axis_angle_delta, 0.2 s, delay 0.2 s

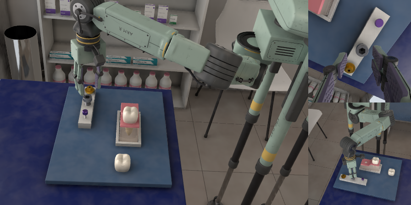R 726 177 111, 0 0 -100, 80 60 0, 45. Camera 524 1002 725, 0 -79 -62, -99 -9 11

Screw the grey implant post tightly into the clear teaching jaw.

position: 0.0 0.0 -0.7; rotation: -0.07 0.01 1.00 0.5
